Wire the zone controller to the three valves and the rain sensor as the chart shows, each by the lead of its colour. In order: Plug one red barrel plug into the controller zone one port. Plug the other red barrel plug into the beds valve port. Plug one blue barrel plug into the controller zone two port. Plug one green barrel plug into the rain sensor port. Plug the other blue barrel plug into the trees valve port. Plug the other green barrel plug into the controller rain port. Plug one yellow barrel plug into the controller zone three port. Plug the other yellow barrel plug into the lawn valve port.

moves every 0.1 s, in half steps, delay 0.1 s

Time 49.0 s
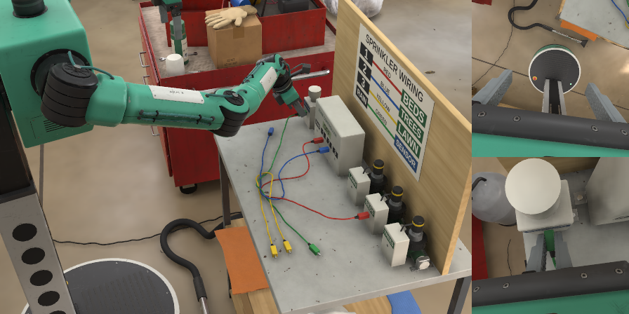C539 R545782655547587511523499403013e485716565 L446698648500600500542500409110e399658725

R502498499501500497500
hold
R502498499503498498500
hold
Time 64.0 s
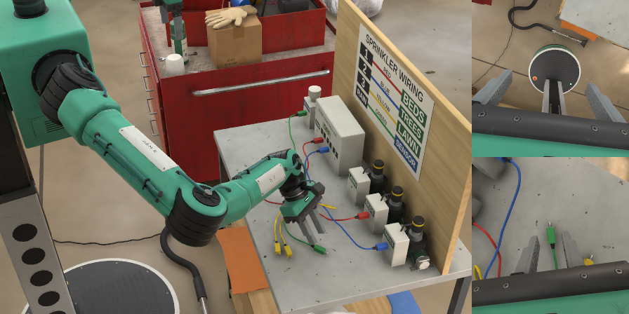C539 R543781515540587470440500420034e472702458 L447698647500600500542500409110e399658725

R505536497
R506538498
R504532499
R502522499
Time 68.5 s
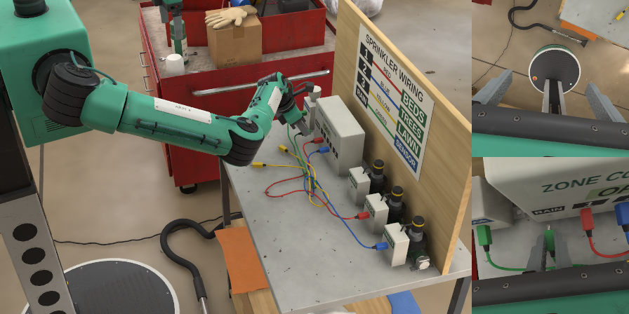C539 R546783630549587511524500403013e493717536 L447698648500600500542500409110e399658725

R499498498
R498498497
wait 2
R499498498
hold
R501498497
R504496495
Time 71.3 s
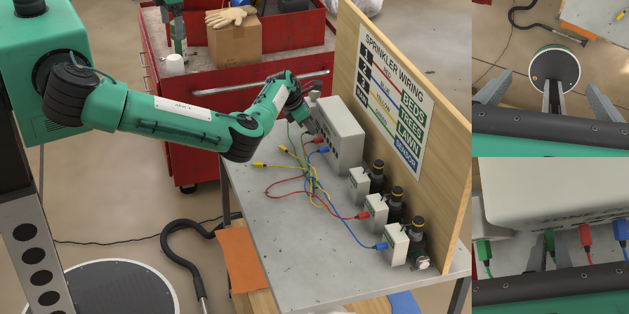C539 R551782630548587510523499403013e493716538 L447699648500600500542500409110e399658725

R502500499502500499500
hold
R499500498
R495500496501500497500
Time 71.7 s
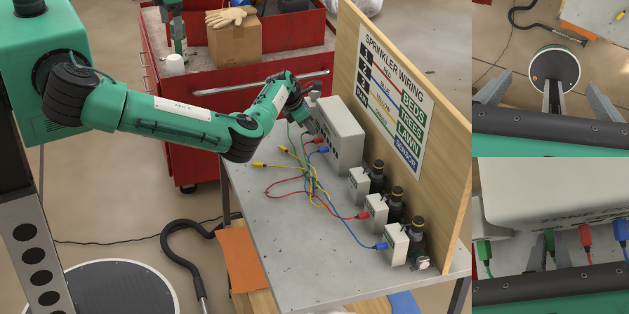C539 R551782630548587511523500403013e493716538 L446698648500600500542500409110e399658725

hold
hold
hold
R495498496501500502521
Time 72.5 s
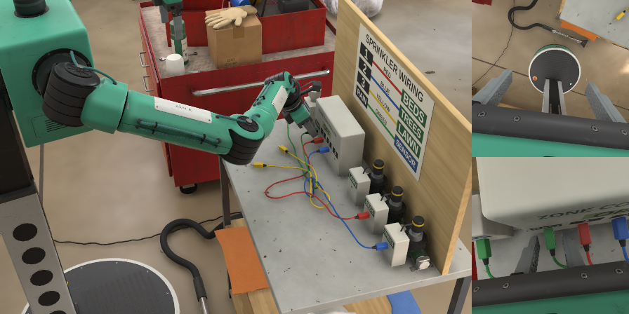C539 R551782629549587512523500403034e493717537 L446698648500600500542500409110e399658725

R481480494
R474474491500492500500
R474478491500480500500
R477486492500466500500
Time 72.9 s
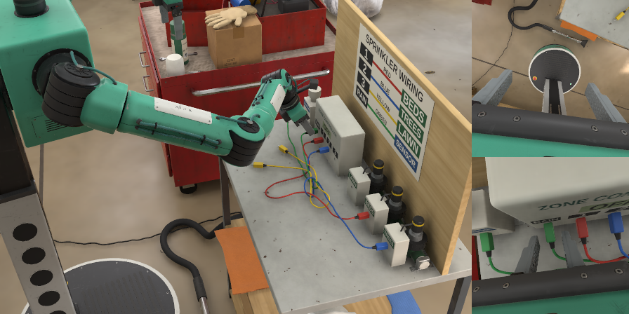C539 R548779629548587513525500403034e493716534 L447699648500600500542500409110e399658725

R481492494500456500500
R482494495500450500500e507484461
R482496495500448500500e508482463
R481496494500448500500
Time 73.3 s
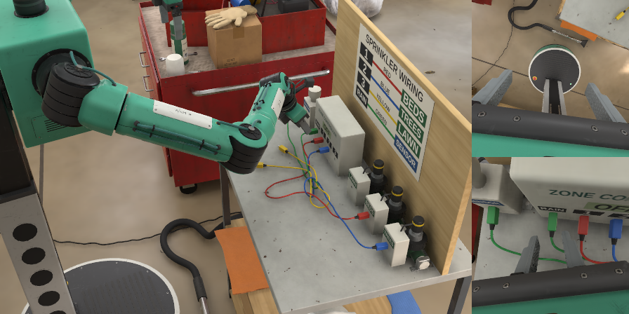C539 R544777627543587526553500415034e495714525 L447698648500600500542500409110e399658725

R480498492501448502500
R483498493501448502500
R482500491500448500500
R482500491500448500500
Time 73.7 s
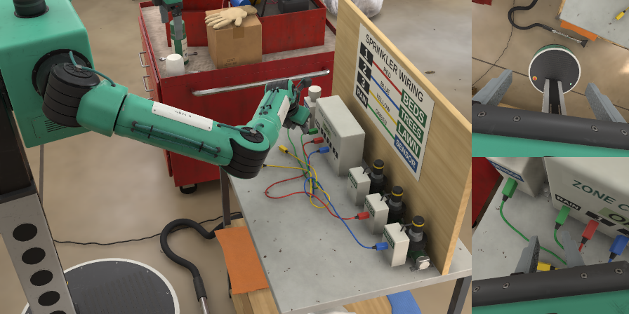C539 R540777626530587540580500441034e496711517 L447698648500600500542500409110e399658725

R482500491500448500500
R482502491500448500500
R480502489500448500500
R480502489501448502500e499500503
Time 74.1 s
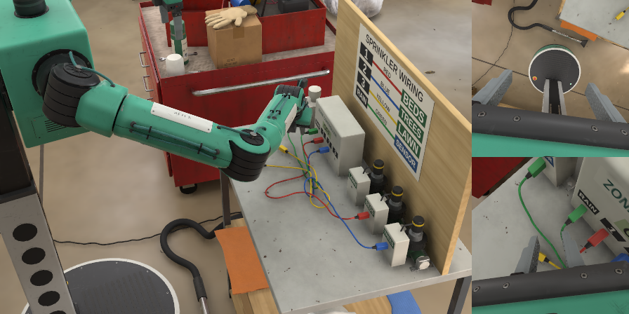C539 R537777625513587548597500475034e496710514 L447698648500600500542500409110e399658725

R481504486501446502500e498504508
R482504488500446500500e497506514
R479504488500448500500e499508520
R480504489500450500500
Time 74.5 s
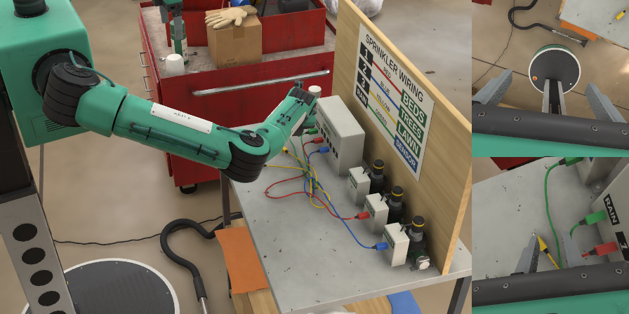C539 R533778622493586550599501513034e495711514 L447698648500600500542500409110e399658725

R482506488500452500500
R484506491502456499500
R489504491501464497500
R490504492499474498500
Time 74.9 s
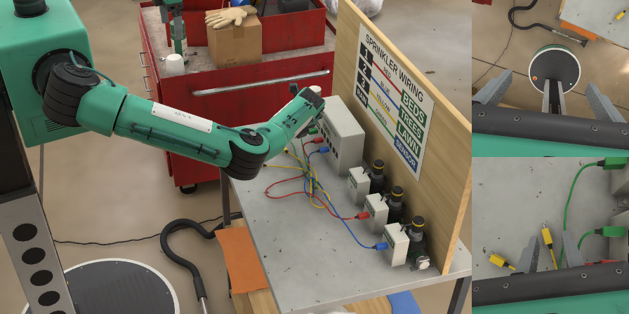C539 R530780620476586545589501546034e495712518 L447699648500600500542500409110e399658725

R488504494500484500500
R491504494500492500500
R495502493
hold
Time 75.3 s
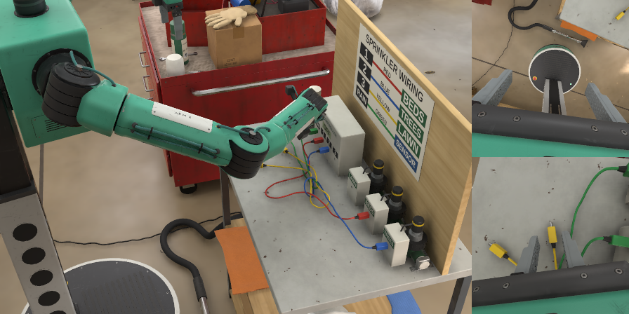C539 R528781619471586542582500557034e495713520 L447699648500600500542500409110e399658725

hold
hold
R496512505500500500493
R494526509500502500500
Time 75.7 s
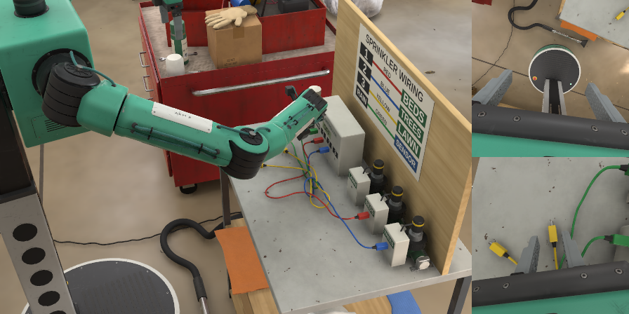C539 R528781619471586541582500557034e495713519 L447698648500600500542500409110e399658725

R491536511
R492540510499504498500e494514523
R495534506
R498522501
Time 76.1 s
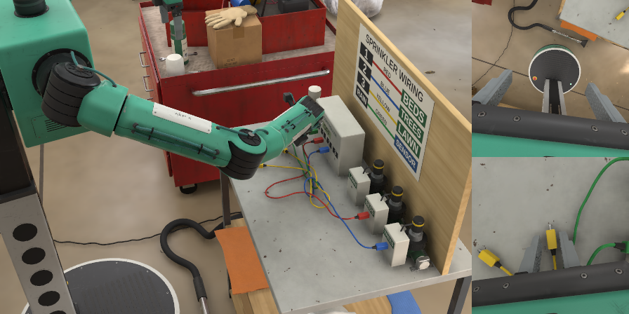C539 R527790621472587541583500556027e494716523 L447698648500600500542500409110e399658725

R497510499500502500500
hold
hold
R497498499500500500473
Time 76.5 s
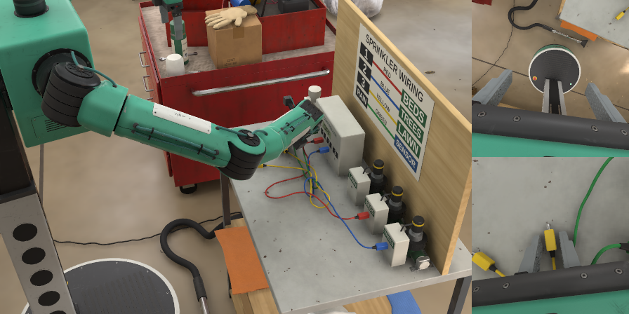C539 R527792621472587542583500555027e493717524 L447698648500600500542500409110e399658725

hold
hold
hold
R499496498
R496482498
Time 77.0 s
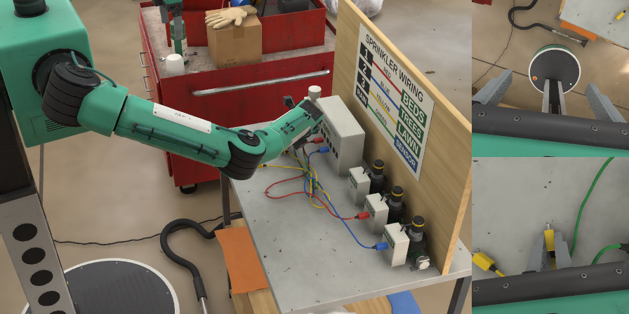C539 R527792621472587542583500555013e493717524 L447698648500600500542500409110e399658725

R493468497500504500500
R492464496500518500500
R497466492500532500500
R502466489502542499500
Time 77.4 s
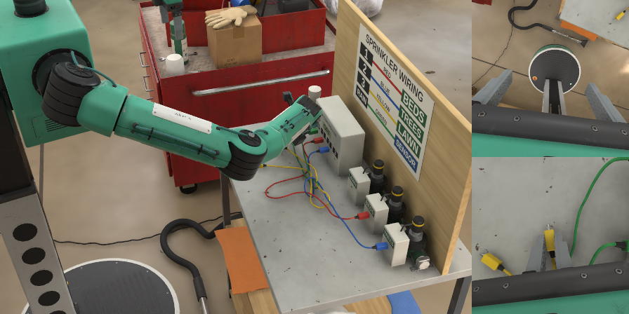C539 R526787621474587543586500551013e494715520 L447699648500600500542500409110e399658725

R507464485502546499500e504478453
R510468479500548500500
R513472474500550500500
R517480469500552500500
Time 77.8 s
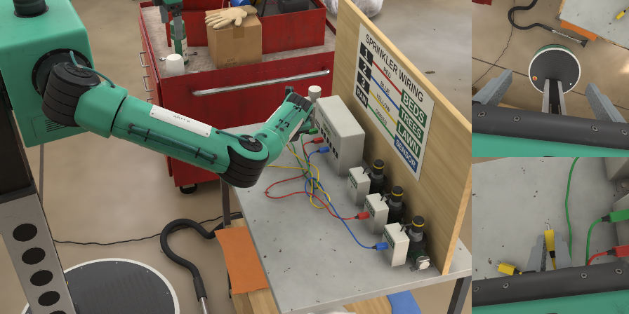C539 R528780618490587549598500520013e495711509 L447698648500600500542500409110e399658725

R521482466500552500500
R524488464501550502500
R524492464500550500500
R524494464500550500500
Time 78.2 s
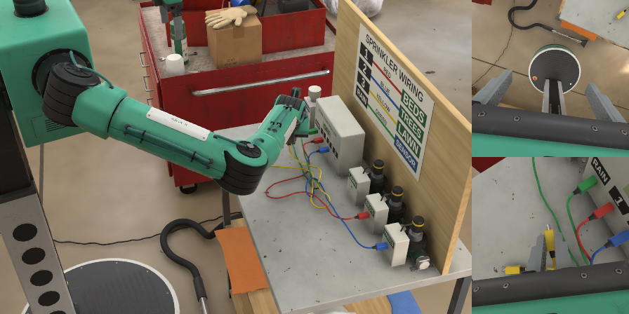C539 R532777611508587549599500483013e494709500 L447698648500600500542500409110e399658725

R524496464500552500500e496496481
R525498463500552500500
R525498463500550500500
R528498463500550500500
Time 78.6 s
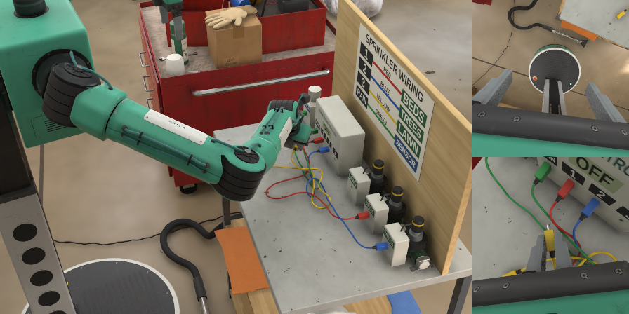C539 R538776604526587543586500448013e492708495 L447699648500600500542500409110e399658725

R529502465500552500500
R530504470499552498500
R532506473499550498500
R531510478500548500500
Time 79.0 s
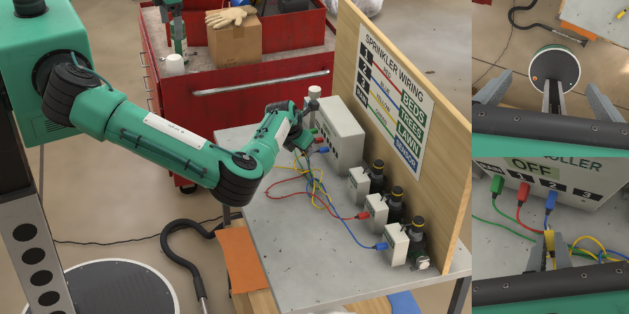C539 R545777596540587531561500421013e491711494 L447698648500600500542500409110e399658725

R530512484500544500500e503512529
R525512490499536498500
R521510495499530498500
R516510499500520500500
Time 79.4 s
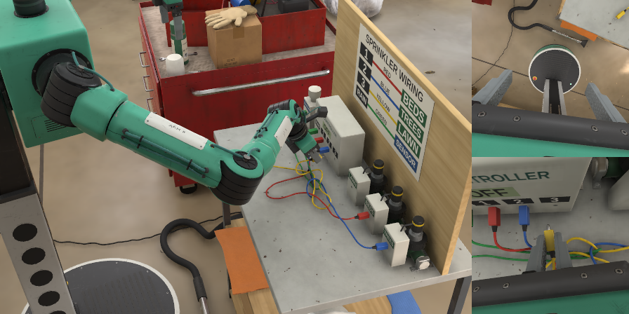C539 R551780593547587517533500406013e491713499 L447698648500600500542500409110e399658725

R514510503500510500500
R508506502
hold
hold
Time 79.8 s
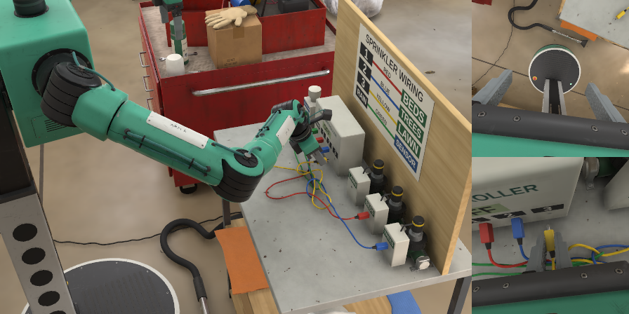C539 R554782593548587512524500403013e491715503 L447699648500600500542500409110e399658725

hold
R501496497501500497500
R505496497503500493500
R508496497502500492500
R508496497502500492500
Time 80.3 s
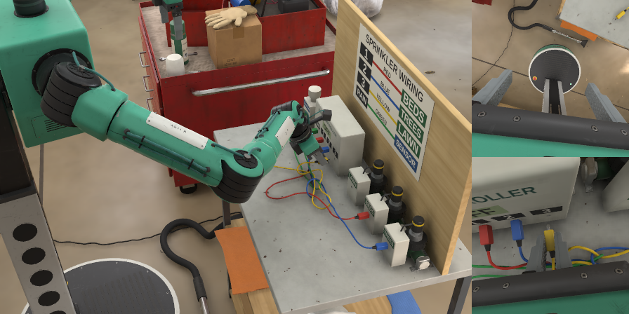C539 R555782592551585513524500403013e491715502 L447698648500600500542500409110e399658725

R509496499503500493500
R507498500
R507496500501500497500
R508496502
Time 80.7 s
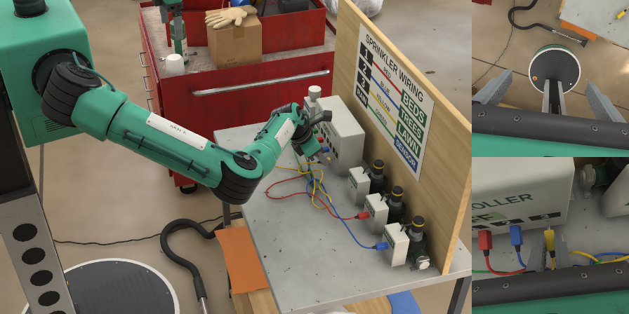C539 R557782592554583513524500403013e491716502 L447698648500600500542500409110e399658725

R509498503
R509498503
R511498502
R514498503
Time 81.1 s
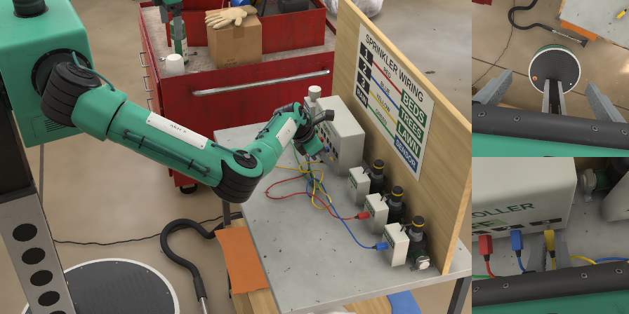C539 R559782593554583513524500403013e491716503 L446698648500600500542500409110e399658725

R517498503
R517498503
R519498504
R519498504
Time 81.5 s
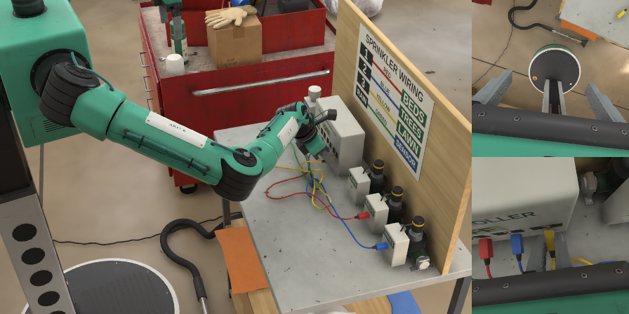C539 R560782593554583513524500403013e491716504 L446698648500600500542500409110e399658725

R522498504
R528498505
R502500499501500497500
hold
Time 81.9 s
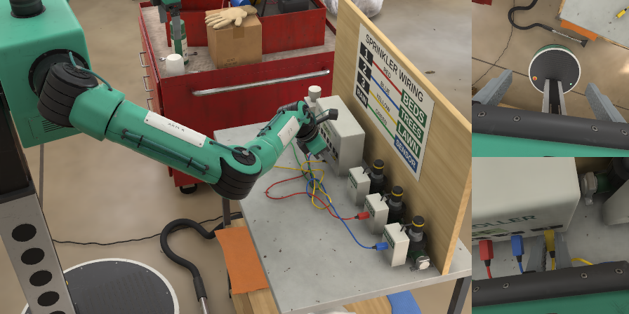C539 R561782593553584513524500403013e492716506 L446698647500600500542500409110e399658725

hold
hold
hold
hold
